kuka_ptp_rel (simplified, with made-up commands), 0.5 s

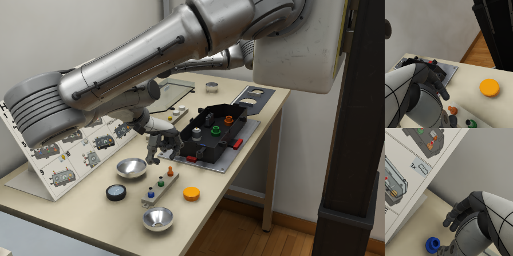R joints 26 33 -41 93 15 -64 48, 674 -233 79, 0 0 -100, 100 1 0, 35, tips 14 25 134, 25 77 136, 7 77 135, -11 43 71. L joints 51 49 -87 124 77 -46 -42, 369 71 86, 0 0 -100, 51 86 0, 18, tips 16 -26 123, 18 -73 124, 6 -47 80, -11 -44 71. Torso joints 891. Base. Camera -113 905 694, 38 -80 -47, -90 -43 -1

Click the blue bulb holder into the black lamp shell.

R: PTP_REL {A1 0.06, A2 0.02, A3 0.02, A4 -0.01, A5 0.09, A6 -0.04, A7 -0.04}
L: PTP_REL {A1 -2.62, A2 9.31, A3 0.54, A4 0.95, A5 4.22, A6 3.71, A7 -6.49}
L: GRIP(14.2)
L: SET_thumb({thumb_x 1.2, thumb_y -5.2, thumb_z -0.1})
L: SET_index({index_x -0.1, index_y -1.6, index_z 0.1})
L: SET_middle({middle_x 0.8, middle_y 0.2, middle_z 1.6})
L: SET_ring({ring_x 0.0, ring_y 0.7, ring_z 1.6})
